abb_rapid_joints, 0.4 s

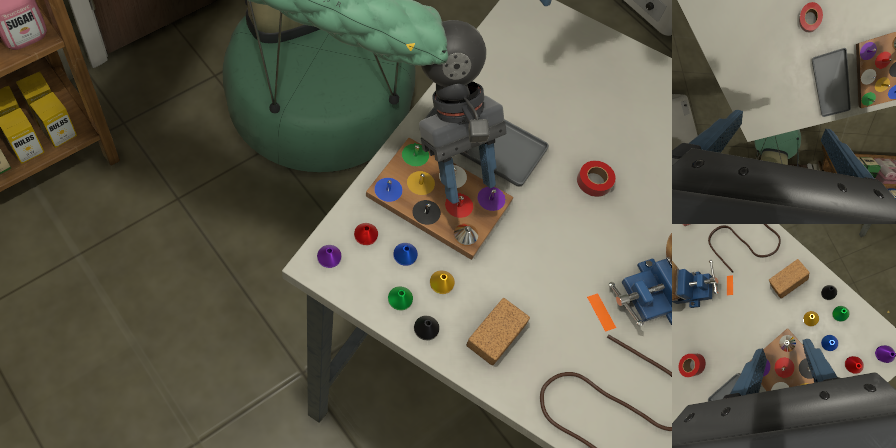R joints -54 144 50 104 85 -53 68, 881 -186 135, 50 0 -86, 0 -100 0, 52. L joints 110 38 -90 108 -71 97 -109, 698 90 253, 0 0 -100, 0 -100 0, 110. Torso joints 508. Camera 1365 -673 1202, -42 23 -88, 44 90 3
T_ROB_R: MoveAbsJ [-53.8,143.9,49.8,103.6,85.1,-53.1,67.5], vmax, fine, tool0;
T_ROB_R: g_MoveTo 51.7;
T_ROB_L: MoveAbsJ [110.3,37.9,-89.8,107.7,-71.3,96.9,-109.0], vmax, fine, tool0;
T_ROB_L: g_MoveTo 110.0;
Set_torso [508.5];

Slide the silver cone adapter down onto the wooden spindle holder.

T_ROB_R: MoveAbsJ [-53.0,143.6,49.9,104.4,85.6,-53.7,67.6], vmax, fine, tool0;
T_ROB_L: MoveAbsJ [110.3,37.8,-89.8,107.6,-71.3,97.0,-109.1], vmax, fine, tool0;
